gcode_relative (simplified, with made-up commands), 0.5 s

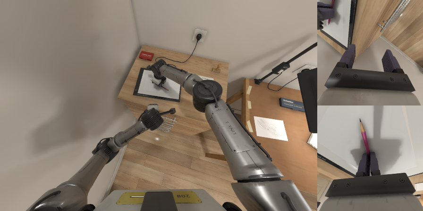R 643 -9 116, 0 0 -100, 81 -58 0, 7. L 405 26 193, 47 1 -89, -89 -1 -47, 70. Base. Camera 216 -1 781, 36 0 -93, -1 -100 0

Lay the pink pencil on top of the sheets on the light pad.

T1 G91 G1 X0.4 Y-0.4 Z-0.5 A0.0 B0.0 C0.0 S25.8
